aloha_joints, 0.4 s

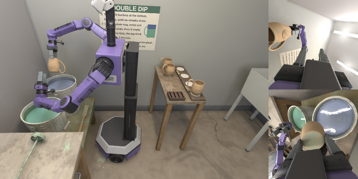R joints 124 19 28 64 24 -84 16, 610 -147 1014, -10 54 -83, 16 -82 -55, 78. L joints 45 39 113 70 52 -92 -13, 562 126 1012, 12 -72 68, -11 68 73, 44. Torso joints 734. Base. Camera -150 1066 1629, 1 -80 -60, -100 -5 5
[0.792, 0.677, 1.968, 1.225, 0.908, -1.609, -0.225, 0.47, 2.161, 0.332, 0.483, 1.109, 0.422, -1.463, 0.274, 0.83, 0.734, 0.000, 0.000, 0.000]

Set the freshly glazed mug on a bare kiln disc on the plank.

[0.877, 0.626, 1.895, 1.284, 0.809, -1.356, -0.379, 0.47, 2.018, 0.469, 0.636, 0.999, 0.646, -1.641, 0.246, 0.73, 0.734, 0.000, 0.000, 0.000]
